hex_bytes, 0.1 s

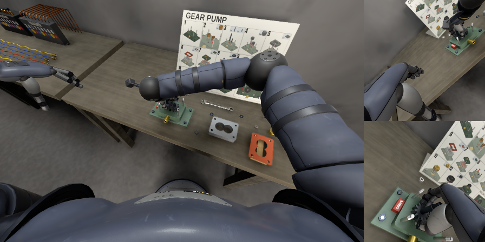R -67 474 392, 0 100 1, 38 -1 93, 32, tips 16 22 125, 24 71 125, 6 67 125, -10 43 56, -22 42 51. L -391 311 290, 0 100 0, -52 0 -86, 96, tips 15 12 123, 21 -106 124, 4 -106 125, -13 -107 122, -28 -104 102. Base. Head 1 58. Camera 1404, 0 85 52, 100 0 0

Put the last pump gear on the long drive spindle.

800800800800800800D227E78097F9800800800800800800800800800800800800800800800800800800000800800800800800800800800800800800800800800800800800800800800
